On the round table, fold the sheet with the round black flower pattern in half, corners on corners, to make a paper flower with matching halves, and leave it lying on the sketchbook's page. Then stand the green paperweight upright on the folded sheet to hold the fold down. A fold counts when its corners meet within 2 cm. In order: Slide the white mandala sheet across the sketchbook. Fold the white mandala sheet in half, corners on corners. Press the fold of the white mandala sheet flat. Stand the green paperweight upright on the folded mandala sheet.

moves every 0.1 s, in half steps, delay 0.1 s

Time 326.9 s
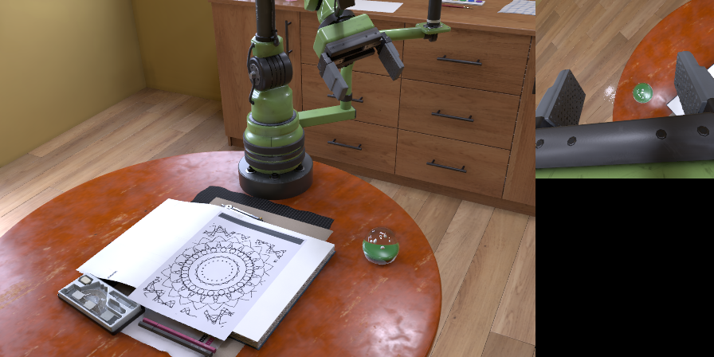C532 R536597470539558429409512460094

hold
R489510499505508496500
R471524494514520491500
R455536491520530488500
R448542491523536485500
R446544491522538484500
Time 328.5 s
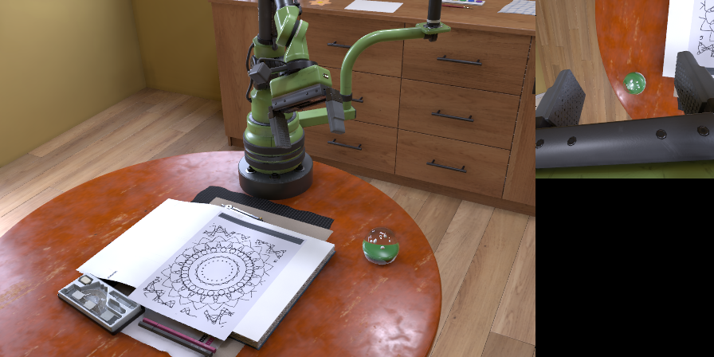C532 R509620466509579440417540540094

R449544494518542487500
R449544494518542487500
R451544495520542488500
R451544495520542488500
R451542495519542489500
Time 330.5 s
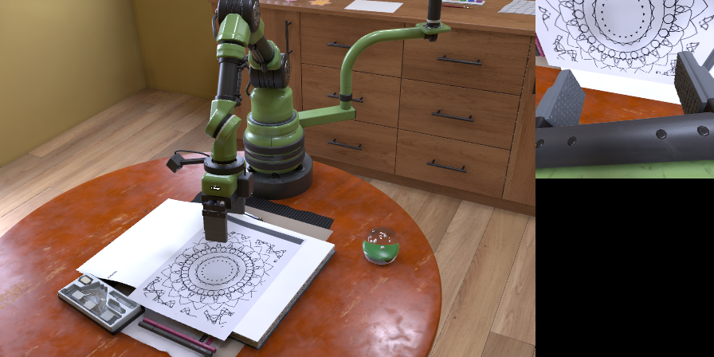C532 R470660461495599491530510595094

R474558498515542488500
R482548500512532490500
R491528500507518495500
hold
hold
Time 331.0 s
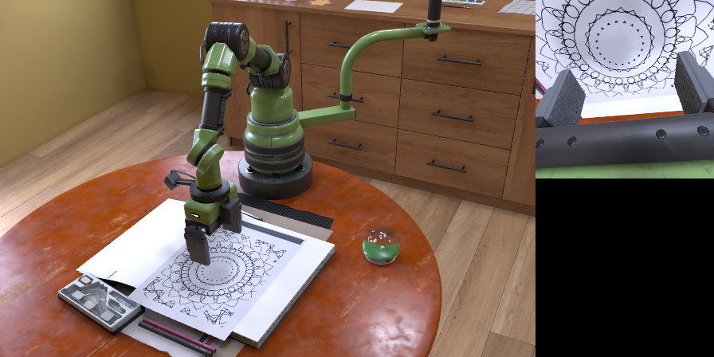C532 R467668461500600500550500587094

hold
R504526502
R505552503500502500500
R507568504
R505564503
R504550502
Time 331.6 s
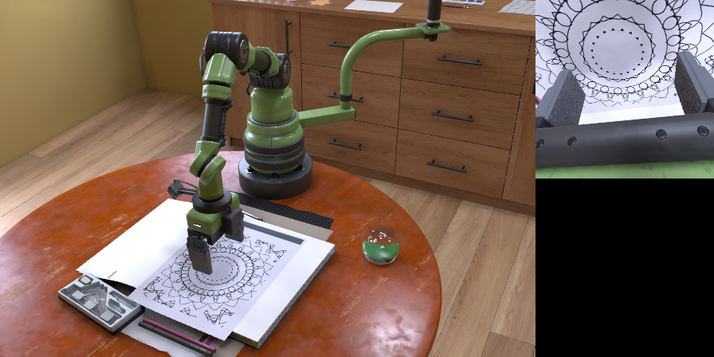C532 R467676461500600500550500586094

R502536501
R500522500
hold
hold
hold
R500504500500500500492
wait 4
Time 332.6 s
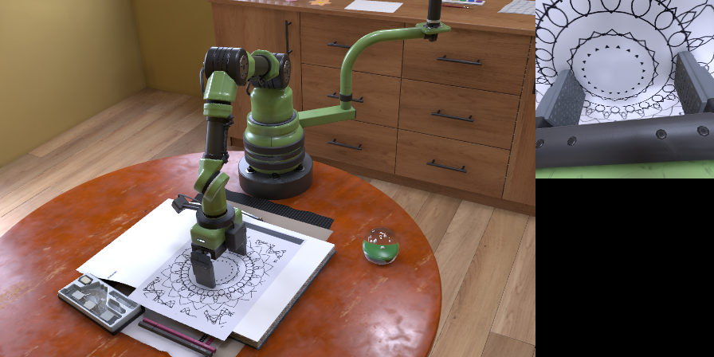C532 R468682461500600500551500586094

hold
hold
hold
R499504502500500500493
hold
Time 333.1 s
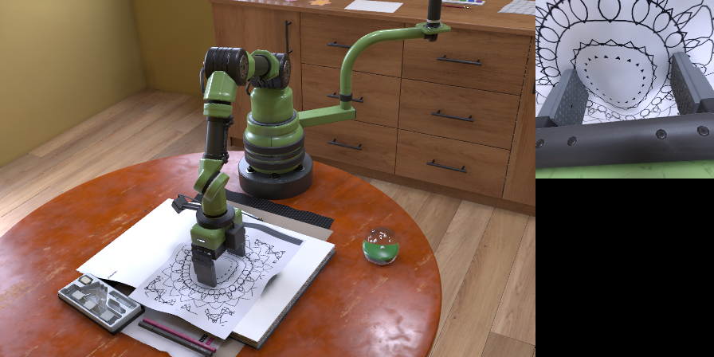C532 R468682461500600500551500586080

hold
hold
R500504500500500500490
R500502500500500500490
R500498500500500500493
R500494500
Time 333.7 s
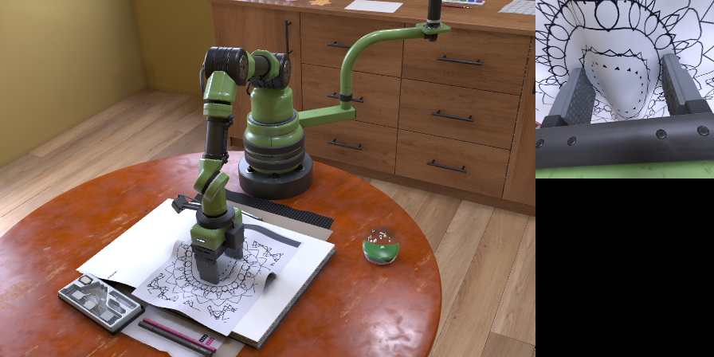C532 R468682461500600500551500586063

R500490500500500500492
R500484500
R500478500500500500493
R499472502
R499464502500500500494
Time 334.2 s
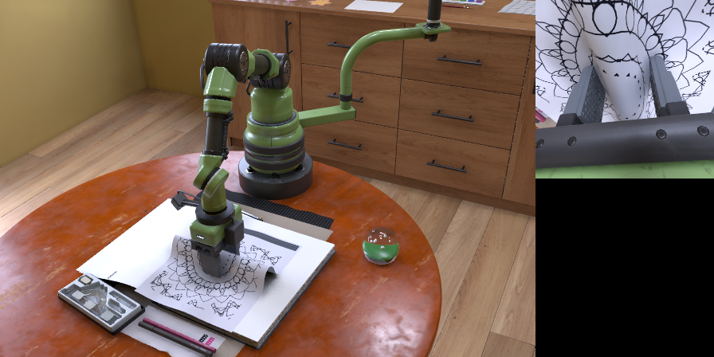C532 R468679461500600500551500586048

R500452500
R500438500500500500494
R500426500
R500418500500500500494
R500416500
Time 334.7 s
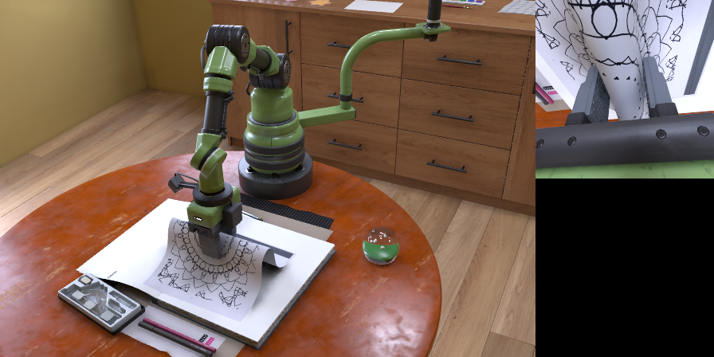C532 R468667461500600500551500586030

R500422500500500500496
R500434500
R500452500
R500472500
hold
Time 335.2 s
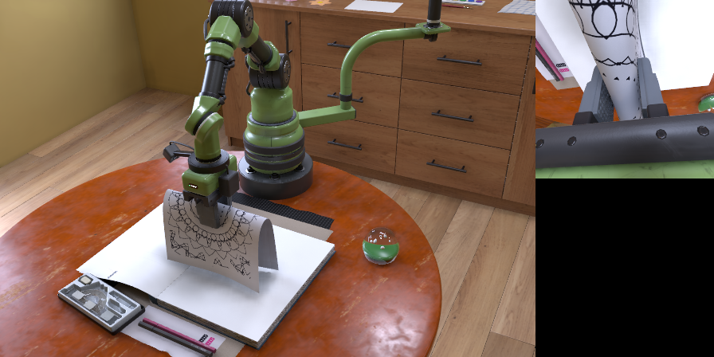C532 R468652461500600499551501586027

hold
hold
hold
hold
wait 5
R500498487484498501490
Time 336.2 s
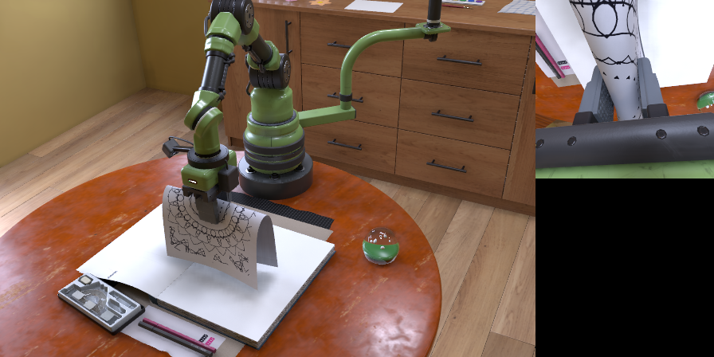C532 R468652461500600500551500586027

R502496474468496501490
R503496463455496504491
R504496462452496507492
R506496462452498511495
R506498462452500514500
